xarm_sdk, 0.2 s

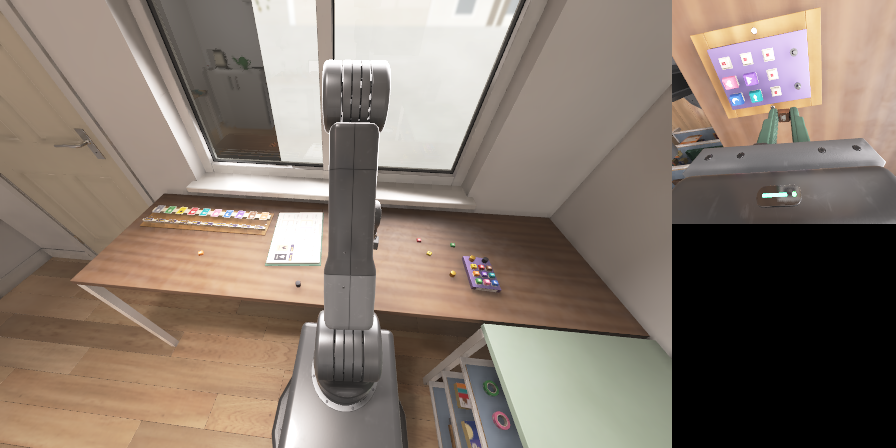R 425 -42 66, 0 -1 -100, 100 -8 0, 17. Base. Camera -87 8 739, 71 7 -70, 10 -100 0
arm.set_servo_cartesian([425.0, -42.4, 65.9, 179.9, 0.4, 85.2])
arm.set_gripper_position(133)
base.move(0.0, 0.0, 0.0)

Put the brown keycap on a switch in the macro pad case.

arm.set_servo_cartesian([417.9, -19.8, 58.6, 180.1, -0.1, 89.5])
arm.set_gripper_position(0)
base.move(0.0, -0.1, 0.0)
